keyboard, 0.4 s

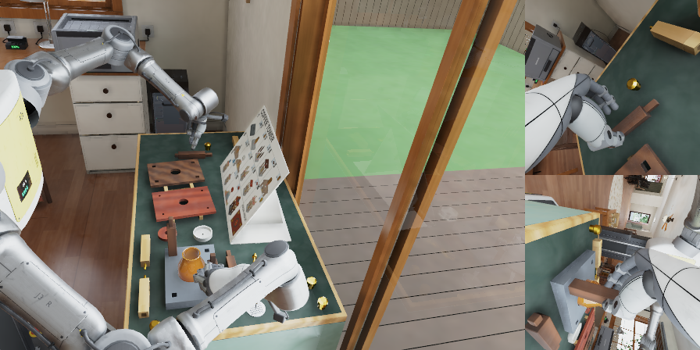R -54 758 659, -33 47 82, -93 -2 -36, 18, tips 16 33 134, 26 68 135, 8 67 135, -11 47 60. L -200 805 1343, -23 95 -19, 18 -15 -97, 41, tips 14 -22 134, 25 -79 136, 7 -80 135, -11 -43 71. Base. Camera 866, 5 57 82, 100 -9 0

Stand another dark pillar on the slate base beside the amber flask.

R> r2 x15 thumb -3 -17 9 index 2 9 4 middle 0 8 5 L> f5 s1 x5 thumb 0 -4 0 index 0 3 0 middle 0 3 1
